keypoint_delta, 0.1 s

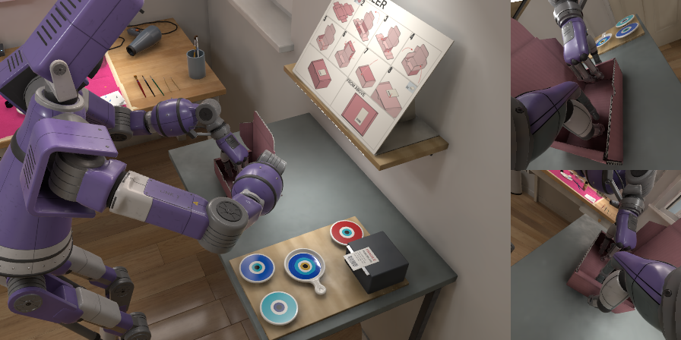R -16 1060 1066, 1 100 -4, -36 4 93, 10, tips 15 32 123, 19 56 126, 3 57 124, -13 57 121. L -70 1074 1182, 0 100 -1, -80 1 60, 3, tips 16 -33 124, 16 -59 125, 7 -43 75, -10 -40 66. Base. Camera 1891, 0 66 75, 100 0 0

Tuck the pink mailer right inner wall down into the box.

R504460488498502507493498526t500496500i501506498m500504499r500506500 L498511502491500506505500495t498508502i500499500m500500499r500500500 B500500500
